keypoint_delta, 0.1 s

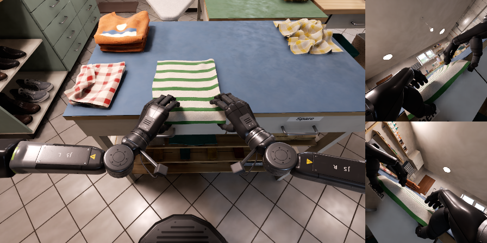R 114 447 351, -38 64 66, -32 -76 56, 64, tips 15 8 125, 21 88 126, 4 86 125, -12 86 122, -27 86 110. L -34 449 348, 38 64 67, -32 77 -56, 58, tips 15 -11 124, 21 -83 125, 4 -85 125, -13 -81 122, -27 -83 110. Base. Head 0 49. Camera 1305, 0 81 58, 100 0 0

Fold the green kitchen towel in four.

R501498498498494503503506495t500504500i500497500m500495500r500495500l499498499 L499498499502496502499503497t500496500i500503500m500502500r500503500l500503500 B500500500 E500499
